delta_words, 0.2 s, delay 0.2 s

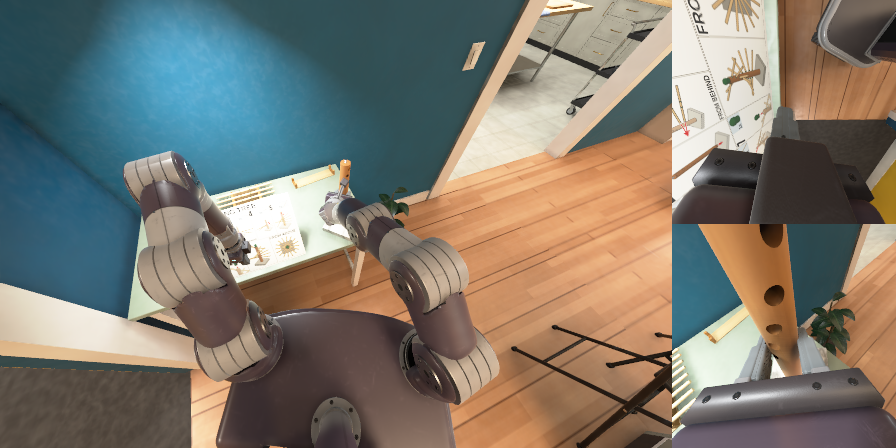R 31 699 636, 21 50 84, 97 1 -25, 37. L -334 759 356, 0 100 0, 17 0 -99, 0. Base. Camera 927, 0 82 57, 100 0 0

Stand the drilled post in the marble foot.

R down 21 away 1 ccw 1 close 9 L near 1 open 1 B500500500
